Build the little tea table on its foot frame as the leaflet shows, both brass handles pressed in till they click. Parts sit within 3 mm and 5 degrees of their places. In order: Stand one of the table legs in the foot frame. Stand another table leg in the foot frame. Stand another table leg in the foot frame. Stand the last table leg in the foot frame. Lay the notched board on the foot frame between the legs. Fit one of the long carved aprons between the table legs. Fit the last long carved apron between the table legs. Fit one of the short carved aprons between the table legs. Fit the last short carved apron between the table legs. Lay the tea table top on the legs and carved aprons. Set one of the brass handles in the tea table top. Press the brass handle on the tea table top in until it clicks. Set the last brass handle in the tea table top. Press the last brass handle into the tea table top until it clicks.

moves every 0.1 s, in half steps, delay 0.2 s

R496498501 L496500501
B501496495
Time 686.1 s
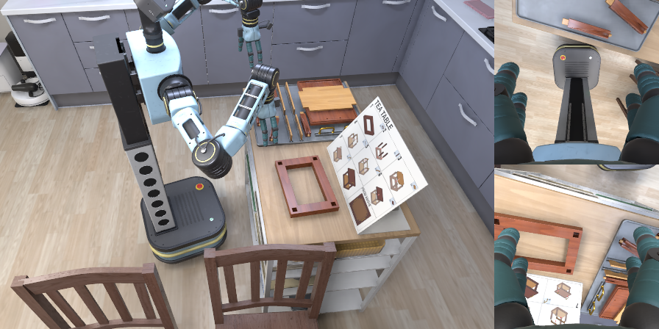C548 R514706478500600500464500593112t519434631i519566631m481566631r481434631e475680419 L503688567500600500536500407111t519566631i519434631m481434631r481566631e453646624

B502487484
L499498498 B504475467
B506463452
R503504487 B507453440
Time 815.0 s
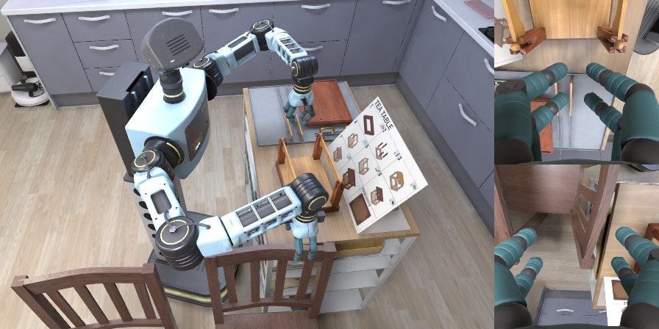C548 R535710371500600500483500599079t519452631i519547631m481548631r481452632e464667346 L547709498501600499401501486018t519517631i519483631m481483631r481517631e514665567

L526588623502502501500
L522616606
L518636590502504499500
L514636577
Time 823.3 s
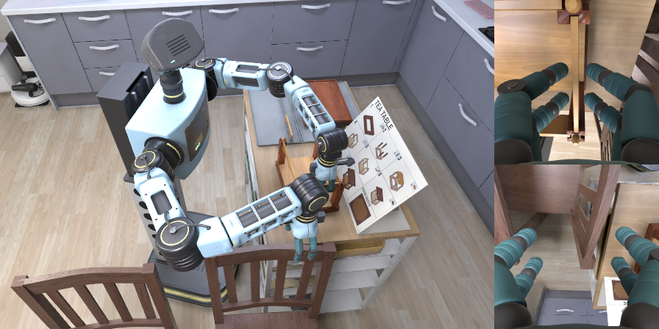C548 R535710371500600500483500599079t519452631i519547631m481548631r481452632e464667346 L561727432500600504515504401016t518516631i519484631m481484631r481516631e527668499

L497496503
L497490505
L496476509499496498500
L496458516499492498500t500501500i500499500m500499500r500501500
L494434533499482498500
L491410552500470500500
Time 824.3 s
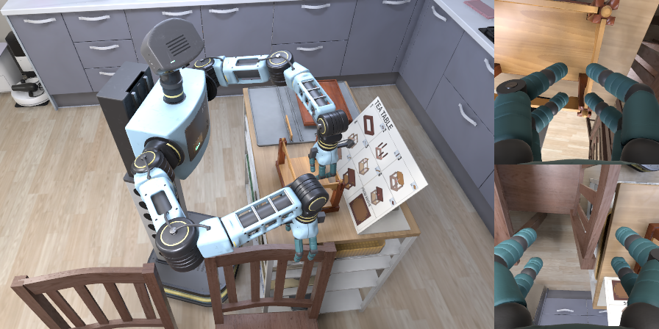C548 R535710371500600500483500599079t519452631i519547631m481548631r481452632e464667346 L560713439501600504530503405017t518517631i519483631m481483631r481517631e528660507

L480420629500438500500
L480446642500438500500
L476472653500436500500
L476488661500436500500
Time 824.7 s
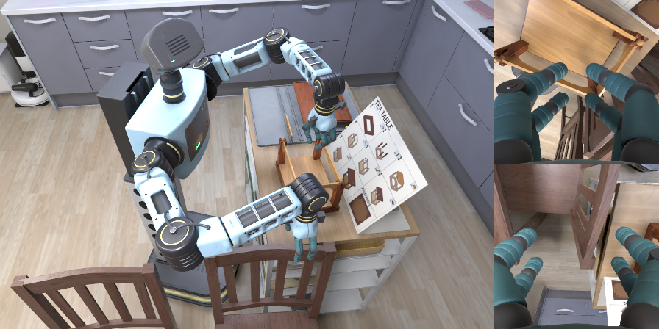C548 R535710371500600500483500599079t519452631i519547631m481548631r481452632e464667346 L557695457501600502561501420018t518517631i519483631m481483631r481517631e526650526

L476498666501436502500
L476502666499438502500
L475508662499438502500e432534626
L475516656500438500500
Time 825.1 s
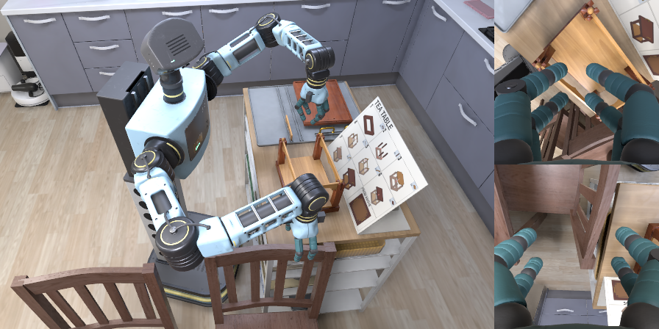C548 R535710371500600500483500599079t519452631i519547631m481548631r481452632e464667346 L553692483502600501585499447018t518517631i519483631m481483631r481517631e519650550

L477540641500442500500
L481568623501446502500
L485600601501454502500
L487626584501460502500
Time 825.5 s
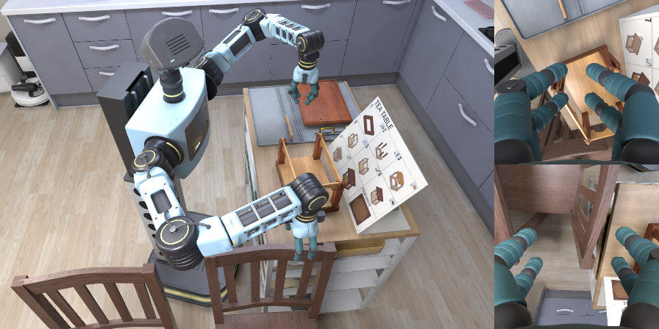C548 R535710371500600500483500599079t519452631i519547631m481548631r481452632e464667346 L550694509502600500598498480018t518517631i519483631m481483631r481517631e507657570

L488640573500470500500
L487646570500478500500
L487644568
L488640563502494499500
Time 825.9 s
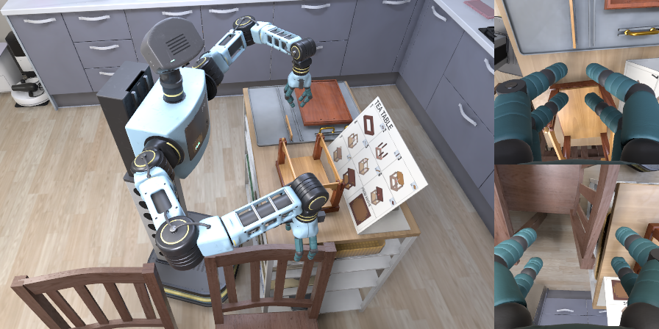C548 R536710371500600500483500599079t519452631i519547631m481548631r481452632e464667346 L548713524501600499600499505018t518517631i519483631m481483631r481517631e497670581

L489624551
L492604539
L494574524
L497546513
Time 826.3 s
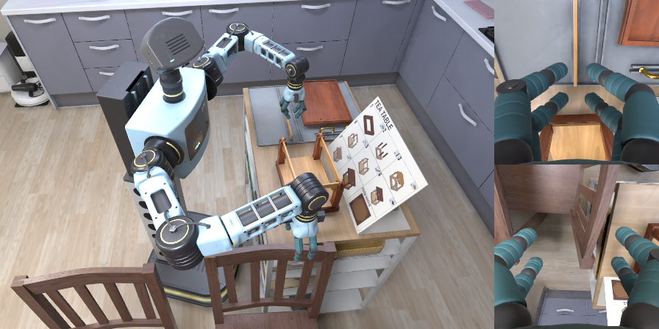C548 R535710371500600500483500599079t519452631i519547631m481548631r481452632e464667346 L546737535500600500599500510018t518517631i519483631m481483631r481517631e489678586

L497522505
hold
hold
hold
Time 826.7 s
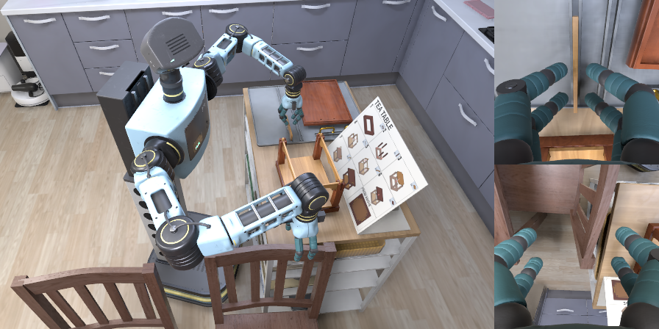C548 R536710371500600500483500599079t519452631i519547631m481548631r481452632e464667346 L546747538501600500599499510018t518517631i519483631m481483631r481517631e487680586

hold
hold
L498498499
L499498496
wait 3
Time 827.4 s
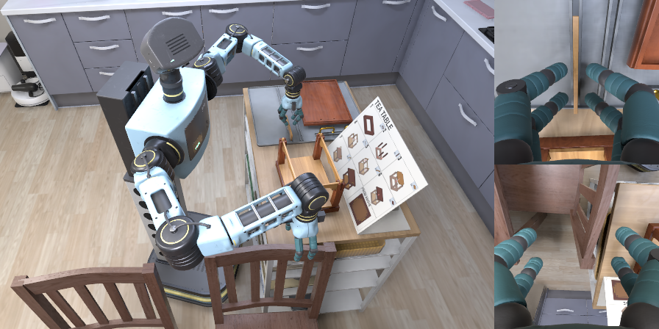C548 R535710371500600500483500599079t519452631i519547631m481548631r481452632e464667346 L546748538501600500599499510018t518517631i519483631m481483631r481517631e487680586

hold
L496506501
L496516501500498500500
L496530499
L498538499t500495500i500506500m500505500r500496500
L496534499
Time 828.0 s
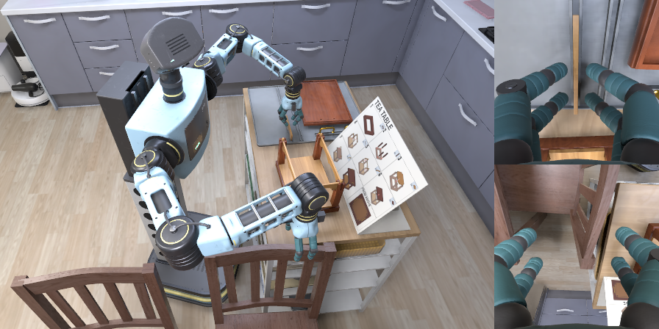C548 R535710371500600500483500599079t519452631i519547631m481548631r481452632e464667346 L546749538501600500599499510018t518517631i519483631m481483631r481517631e487680586

L498524501t500495500m500505500r500496500
L498512501t500495500i500506500m500505500r500496500
L498506501t500495500i500506500m500505500r500496500
Lt500495500i500506500m500505500r500496500
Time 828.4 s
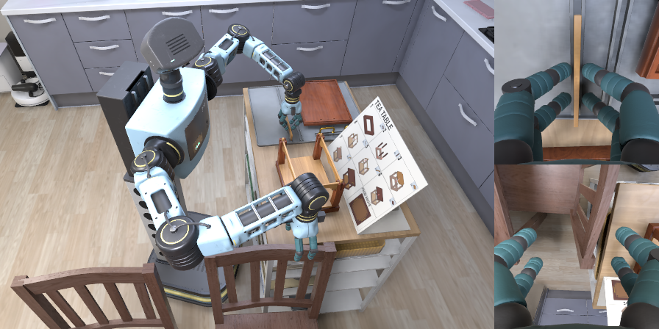C548 R536710371500600500483500599079t519452631i519547631m481548631r481452632e464667346 L545754537500600500599500511008t518512631i519488631m481487631r481514631e489680586

Lt500500499i500501499m500505500r500496500
Lt500500499i500500499m500500499r500495500
Lt500493498i500510496m500507497r500494498
Lt500485494i500522490m500519490r500483491
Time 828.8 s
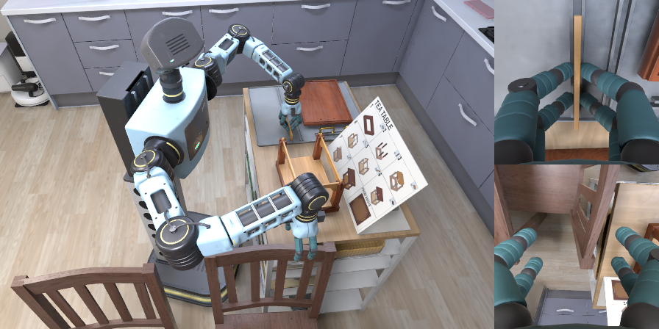C548 R535710371500600500483500599079t519452631i519547631m481548631r481452632e464667346 L545755537501600500599499511003t518510632i519491632m481491632r481510631e489680586

L498498501t500479489i500531481m500529482r500473483
L498492501t500479488i500532479m500531480r500472481
L498480499500502500500m500530481
L499458496500508500500r500473482
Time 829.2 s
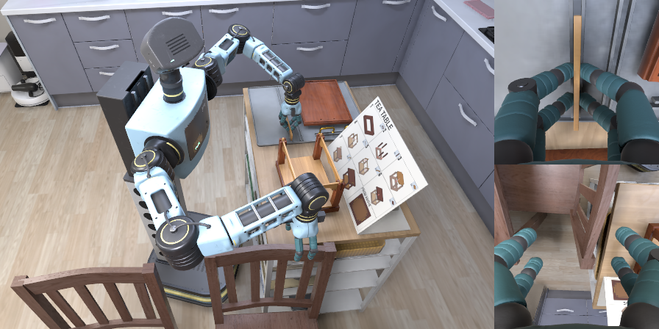C548 R536710371500600500483500599079t519452631i519547631m481548631r481452632e464667346 L545755538501600500599499511000t518508631i519492632m481492631r481508631e489680586

L499432490500518500500
L501400481500538500500
L503372470500558500500
L502352460501576502500
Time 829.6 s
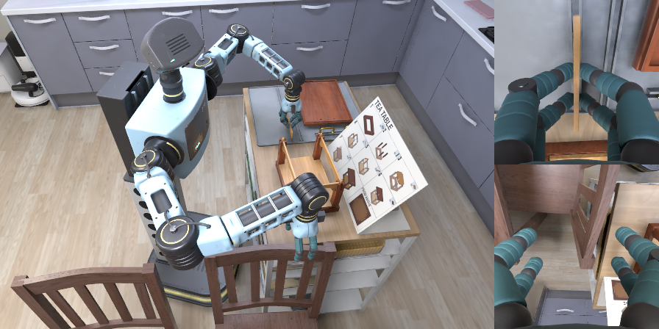C548 R536710371500600500483500599079t519452631i519547631m481548631r481452632e464667346 L546750537501600500600499507000t518508631i519492631m481492631r481508630e488680586

L503344450501588502500e542458479
L505358433501594502500e556444469
L508380413501598502500
L511418385502598499500
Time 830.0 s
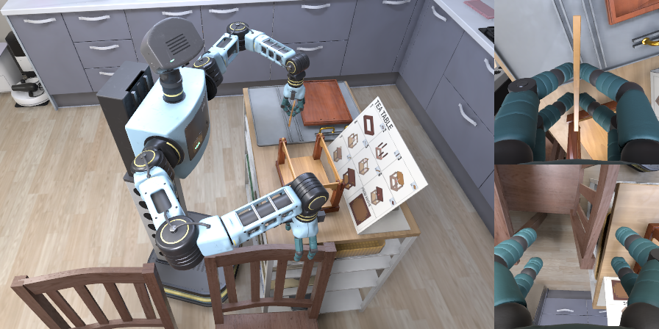C548 R535710371500600500483500599079t519452631i519547631m481548631r481452632e464667346 L546727531501600500595499469000t518508631i519492631m481492631r481508630e491676585

L515450362500598500500
L515480347500594500500
L513498347498588501500
L509512371498572501500
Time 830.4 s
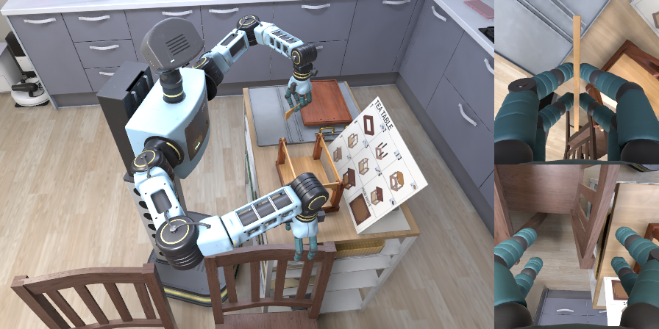C548 R536710371500600500483500599079t519452631i519547631m481548631r481452632e464667346 L549711514500600501564500423000t518508631i519492631m481492631r481508630e504665575

L507520403498554501500
L504522443498532501500
L501520473e513498480
hold
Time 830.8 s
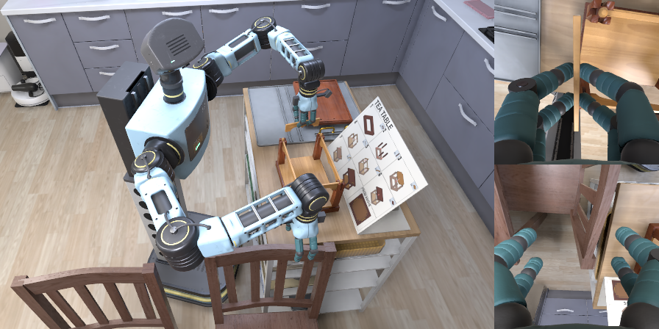C548 R536710371500600500483500599079t519452631i519547631m481548631r481452632e464667346 L551711493500600501527501404000t518508631i519492631m481492631r481508630e517660560

hold
hold
hold
L498500501
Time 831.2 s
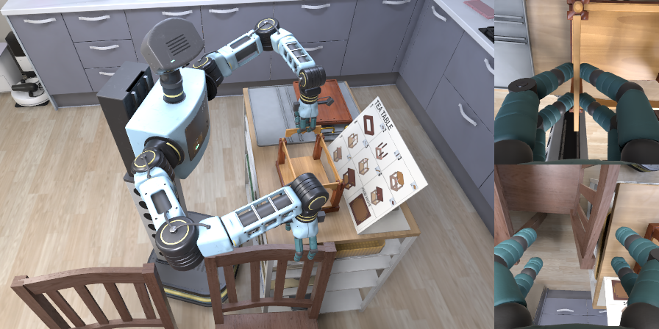C548 R535710371500600500483500599079t519452631i519547631m481548631r481452632e464667346 L551714488500600501517501402000t518508631i519492631m481492631r481508630e519660557

hold
hold
L499502502
hold
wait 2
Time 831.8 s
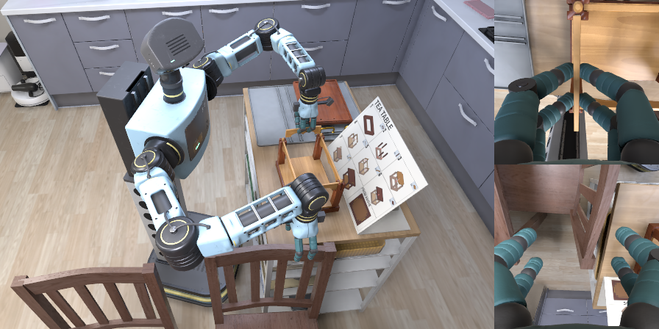C548 R535710371500600500483500599079t519452631i519547631m481548631r481452632e464667346 L551714488500600500518500402000t518508631i519492631m481492631r481508630e519660557

hold
L496500501499500498500
hold
L496506501497502497500
L498510501497502497500
L498518501
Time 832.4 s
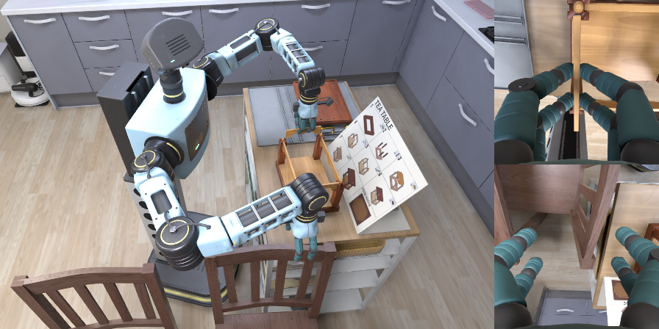C548 R535710371500600500483500599079t519452631i519547631m481548631r481452632e464667346 L551715488500600500518500402000t518508631i519492631m481492631r481508630e519660558

L498524501
L496532501
L498536501
L499540502
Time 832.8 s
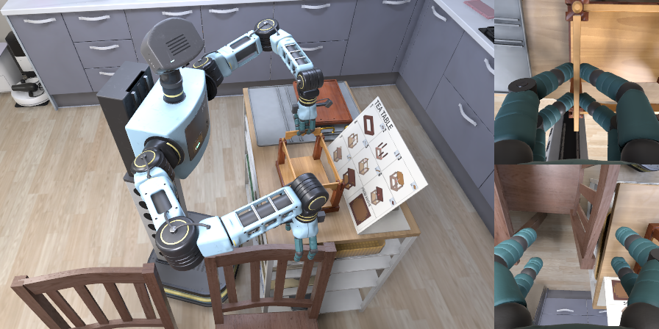C548 R535710371500600500483500599079t519452631i519547631m481548631r481452632e464667346 L551717488501600499517499401000t518508631i519492631m481492631r481508630e519661558

L499540502
L498534501
L498524501
L498514501
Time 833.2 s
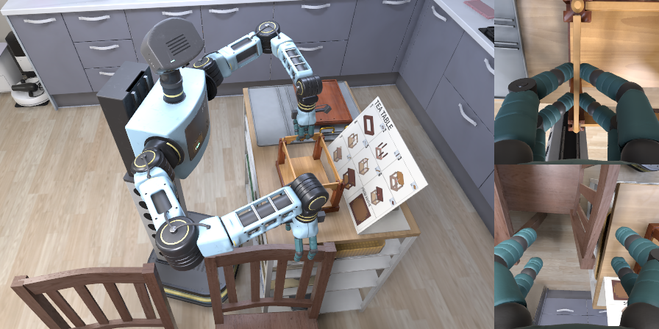C548 R535710371500600500483500599079t519452631i519547631m481548631r481452632e464667346 L551724488501600499517499401000t518508631i519492631m481492631r481508630e519663558

hold
hold
hold
L498500501t500485493i500525486m500523487r500478488
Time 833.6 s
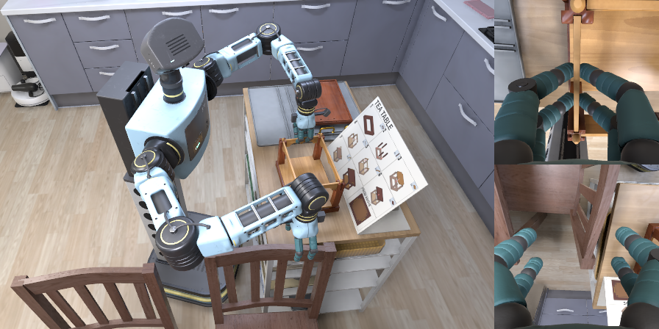C548 R535710371500600500483500599079t519452631i519547631m481548631r481452632e464667346 L551727488501600499517499401000t518508631i519492631m481492631r481508630e520664558

Lt500495498i500509496m500508496r500492496
Lt500501500i500499500m500499500r500501500
Lt500503500i500497500m500497500r500503500
Lt500505500i500495500m500495500r500505500
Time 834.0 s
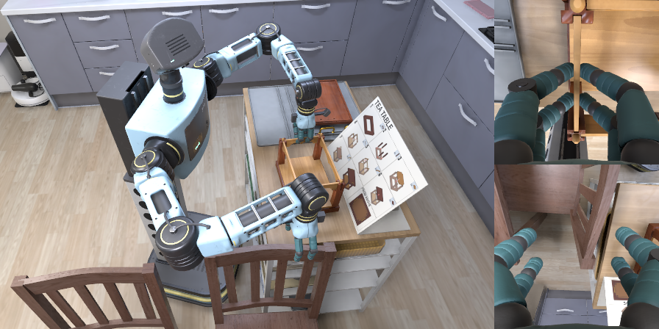C548 R535710371500600500483500599079t519452631i519547631m481548631r481452632e464667346 L551727488501600499517499401001t518509631i519492632m481492631r481509631e520664558

Lt500507500i500492499m500493500r500507500
Li500494499
Lt500503500m500497500r500503500
Li500499500
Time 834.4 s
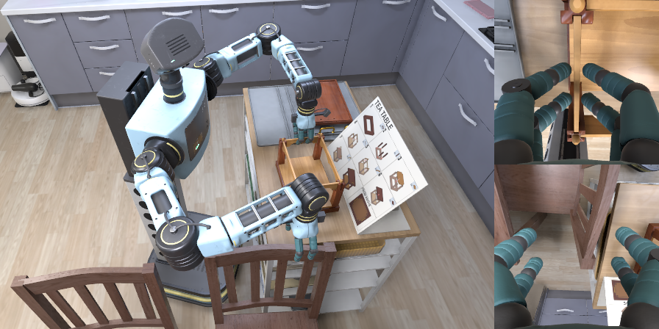C548 R536710371500600500483500599079t519452631i519547631m481548631r481452632e464667346 L551727488501600499517499401010t518514631i519487632m481487631r481513631e520665558

hold
L499496502
hold
hold
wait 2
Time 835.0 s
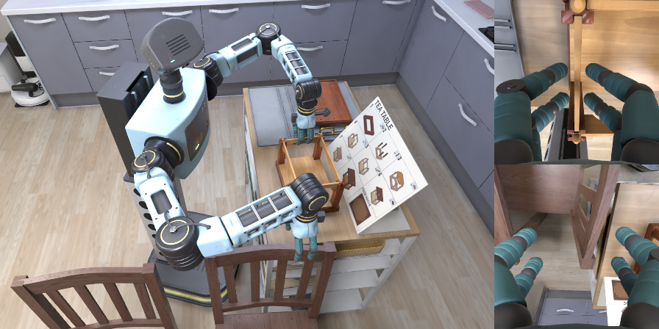C548 R535710371500600500483500599079t519452631i519547631m481548631r481452632e464667346 L551727488501600499517499401017t518517631i519483631m481484631r481516631e520664558

R502496508499492498500 L498496501
R510494516501482498500 L498492501
R524490535501460496500 L502480501499502498500
R538486550502442493500 L511468503498504499500t500506500i500494500m500494500r500506500
R551480567501422489500 L531454506495508497500t500518500i500482500m500482500r500518500
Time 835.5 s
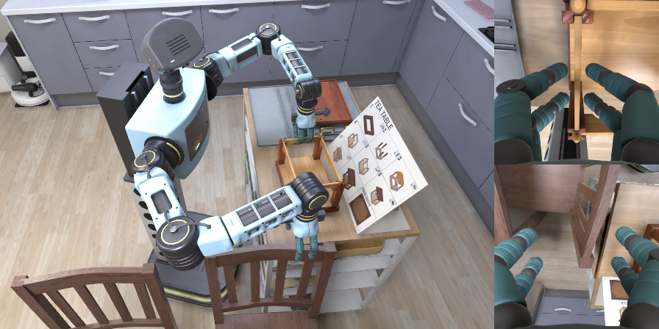C548 R536709372501600500480500598079t519452631i519547631m481548631r481452632e464667346 L551726488501600499517499401017t518517631i519483631m481484631r481516631e520664559

R558476578503410487500 L550444510491512496500t500529500i500471500m500471500r500529500
R561476583500402485500 L572440514488516493500t500525500i500474500m500473500r500527500
R564476585500400484500 L588438514485520490500r500518500e500488494
R564476585497400482500 L599438515484522488500
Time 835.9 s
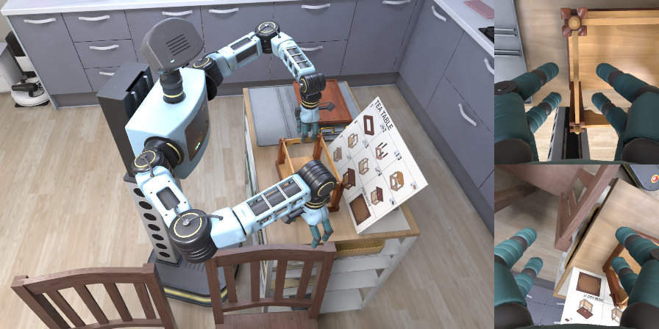C548 R544707381505600502443501582079t519452631i519547631m481548631r481452632e472666351 L556720489503600497513496401047t518533632i519469632m481470632r481530631e519663559

R564474586495400481500 L603436514484524486500
R564476585494400479500 L603438514484524486500
R566474586492400477500 L604438516484524486500
R566476584490400478500 L604438516485524483500
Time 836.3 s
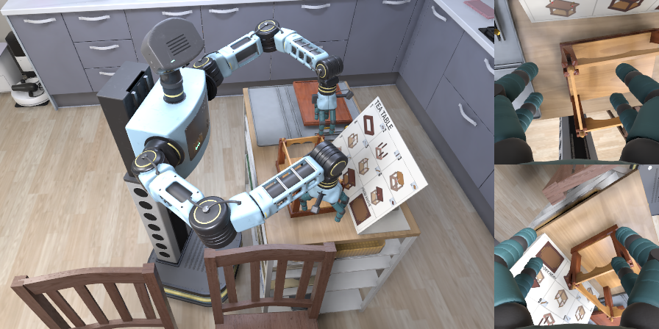C548 R555703396511599506408508537079t519452631i519547631m481548631r481452632e482665359 L572709491507599487500487401078t518548631i519453631m481452631r481547631e520661557

R564476585489400476500 L601440515485522483500
R564476585488400476500 L592444513487520483500
R563476583487402474500 L582450512488518485500
R563474583485402473500 L562462508491514488500
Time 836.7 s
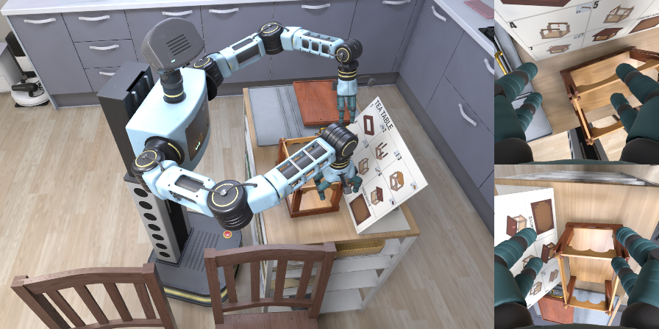C548 R567699410518598510404520479079t519452631i519547631m481548631r481452632e491663370 L590699493512596477485478404079t518548631i519452631m481452631r481548631e523661551

R563474583482404472500 L543474505494510491500
R558476578482410472500 L521486501
R551480567483422475500
R538484550487440481500
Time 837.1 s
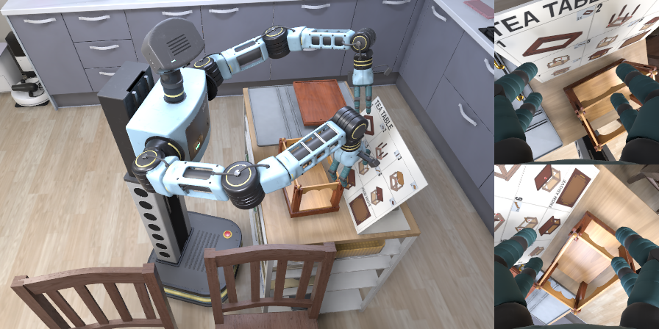C548 R578695424524596515435527429079t519452631i519547631m481548631r481452632e497662384 L602692495516594469475474407079t518548631i519452631m481452631r481548631e526660544

R525488533492460486500
R512492515496478491500
hold
hold
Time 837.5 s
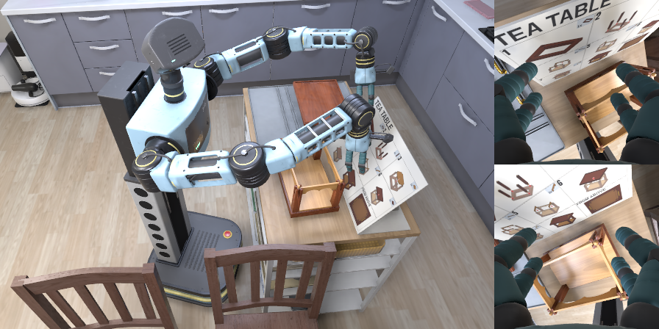C548 R586692434529594517467526409079t519452631i519547631m481548631r481452632e501661398 L603691495517594469474474407079t518548631i519452631m481452631r481548631e526660542

hold
hold
hold
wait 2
L495498497
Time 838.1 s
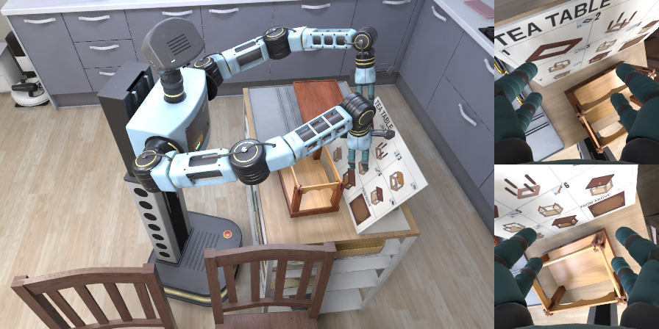C548 R587692435530594518474526407079t519452631i519547631m481548631r481452632e501661400 L603691495517594469474474407079t518548631i519452631m481452631r481548631e526660542

hold
L495498497
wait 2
B498504503
B493514513
R494498502 B487529527
B481541538
B478547543
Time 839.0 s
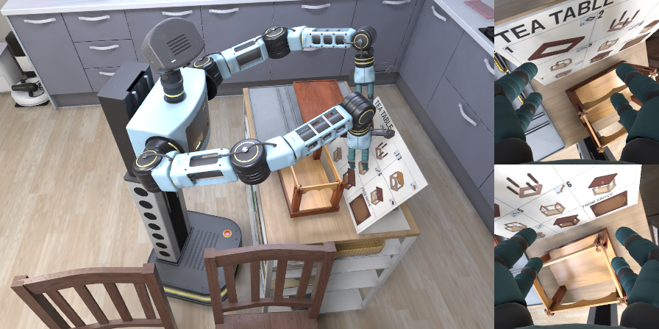C548 R587692438530594519475527407079t519452631i519547631m481548631r481452632e501661403 L603691498517594470475474407079t518548631i519452631m481452631r481548631e524660546

B477546543
B481539536
B487527525
B495512512
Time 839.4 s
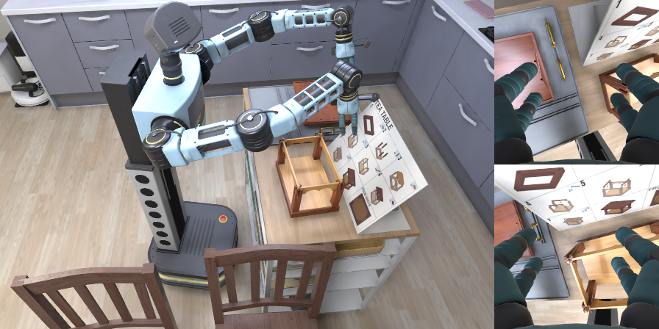C548 R585691480528594521487525404079t519452631i519547631m481548631r481452632e504661431 L593691541521593471486473405079t518548631i519452631m481452631r481548631e510660577

B501509508
B506519515
B509534527
B510545536
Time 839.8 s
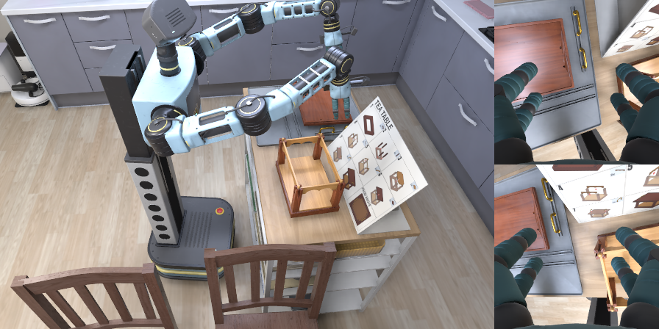C548 R583692494526594523492526404079t519452631i519547631m481548631r481452632e505661443 L588691555522594473491474404079t518548631i519452631m481452631r481548631e504660588

B511550539
B511549538
B509542533
B507530524
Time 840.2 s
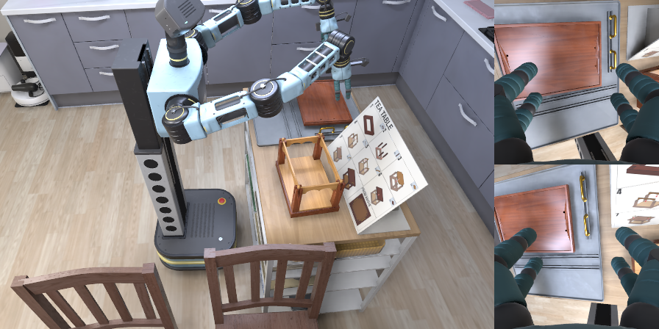C548 R588692527524594525501526403079t519452631i519547631m481548631r481452632e514661469 L587692589525593474500473404079t518548631i519452631m481452631r481548631e499660613

B504515512
hold
hold
hold
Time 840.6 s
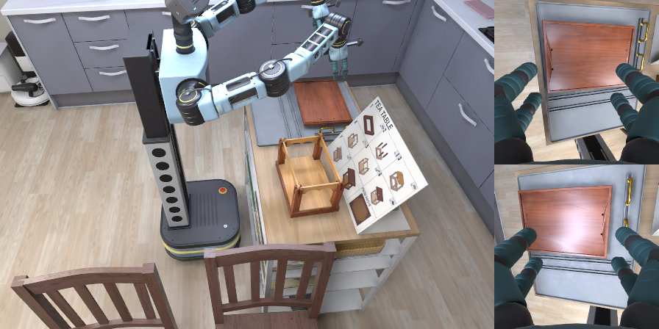C548 R589692552522594527508525404079t519452631i519547631m481548631r481452632e521661487 L584691613527593476507473404079t518548631i519452631m481452631r481548631e495659631

hold
hold
hold
hold
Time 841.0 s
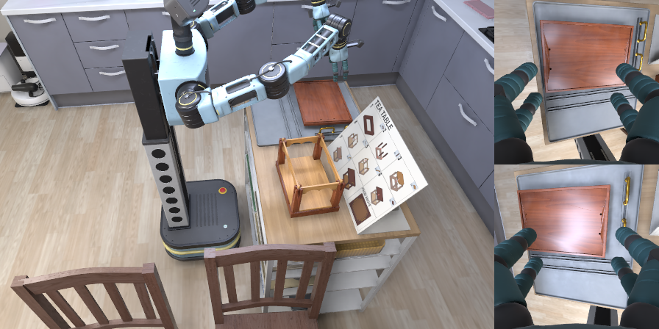C548 R589692550522594527508526404079t519452631i519547631m481548631r481452632e520661488 L584691612527594477507474404079t518548631i519452631m481452631r481548631e495660631

hold
hold
hold
hold
